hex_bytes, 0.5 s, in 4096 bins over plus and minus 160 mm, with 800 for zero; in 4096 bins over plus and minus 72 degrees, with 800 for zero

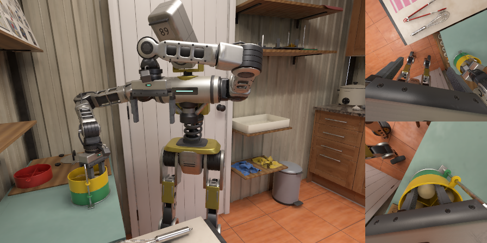R -361 413 757, 0 100 0, -37 0 -93, 43. L -94 139 622, 0 100 0, -97 0 24, 110. Base. Camera 503, -1 23 97, 100 3 0

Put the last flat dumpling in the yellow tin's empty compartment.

7FD7FD8578008008008E3800800800800800800000800800800
